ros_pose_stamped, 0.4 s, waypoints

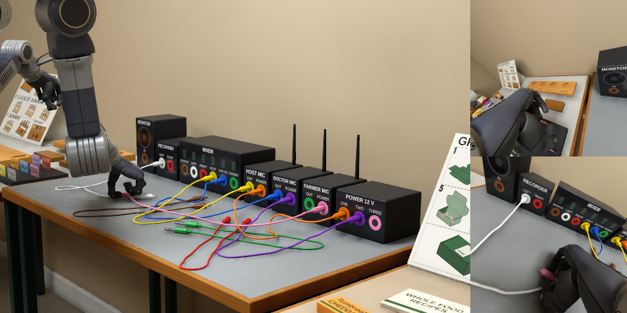R 379 71 0, 4 22 -98, 99 -17 0, 12, tips 17 28 106, 17 66 107, 7 43 74, -10 40 66, -22 39 59. L 362 423 209, 25 -5 -97, -70 -69 -14, 12, tips 17 -28 106, 17 -66 107, 7 -44 74, -10 -40 66, -22 -39 59. Base. Camera -623 -1589 504, 63 75 -20, 77 -64 0
right_pose: {position: {x: 0.3792, y: 0.0713, z: -0.0001}, orientation: {x: -0.759, y: -0.642, z: -0.085, w: 0.071}}
right_gripper: {position: 0.0119}
right_thumb: {thumb_x: 0.0171, thumb_y: 0.0278, thumb_z: 0.1063}
right_index: {index_x: 0.0174, index_y: 0.0662, index_z: 0.1075}
right_middle: {middle_x: 0.0066, middle_y: 0.0431, middle_z: 0.0740}
right_ring: {ring_x: -0.0100, ring_y: 0.0402, ring_z: 0.0659}
right_little: {little_x: -0.0218, little_y: 0.0393, little_z: 0.0591}
left_pose: {position: {x: 0.3617, y: 0.4232, z: 0.2094}, orientation: {x: -0.912, y: 0.390, z: -0.123, w: 0.027}}
left_gripper: {position: 0.0121}
left_thumb: {thumb_x: 0.0171, thumb_y: -0.0280, thumb_z: 0.1063}
left_index: {index_x: 0.0174, index_y: -0.0664, index_z: 0.1074}
left_middle: {middle_x: 0.0067, middle_y: -0.0437, middle_z: 0.0739}
left_ring: {ring_x: -0.0099, ring_y: -0.0400, ring_z: 0.0658}
left_little: {little_x: -0.0216, little_y: -0.0389, little_z: 0.0593}
base: {forward: 0.0000, left: 0.0000, turn_left: 0.000}

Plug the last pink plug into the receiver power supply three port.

right_pose: {position: {x: 0.3795, y: 0.0712, z: -0.0027}, orientation: {x: -0.764, y: -0.636, z: -0.084, w: 0.071}}
right_gripper: {position: 0.0033}
right_thumb: {thumb_x: 0.0171, thumb_y: 0.0327, thumb_z: 0.1063}
right_index: {index_x: 0.0177, index_y: 0.0584, index_z: 0.1076}
right_middle: {middle_x: 0.0066, middle_y: 0.0431, middle_z: 0.0741}
right_ring: {ring_x: -0.0101, ring_y: 0.0403, ring_z: 0.0660}
right_little: {little_x: -0.0216, little_y: 0.0393, little_z: 0.0591}
left_pose: {position: {x: 0.3618, y: 0.4240, z: 0.2093}, orientation: {x: -0.912, y: 0.390, z: -0.123, w: 0.027}}
left_gripper: {position: 0.0116}
left_thumb: {thumb_x: 0.0172, thumb_y: -0.0281, thumb_z: 0.1062}
left_index: {index_x: 0.0173, index_y: -0.0663, index_z: 0.1073}
left_middle: {middle_x: 0.0066, middle_y: -0.0437, middle_z: 0.0740}
left_ring: {ring_x: -0.0100, ring_y: -0.0399, ring_z: 0.0658}
left_little: {little_x: -0.0210, little_y: -0.0388, little_z: 0.0585}
base: {forward: 0.0001, left: 0.0000, turn_left: -0.001}
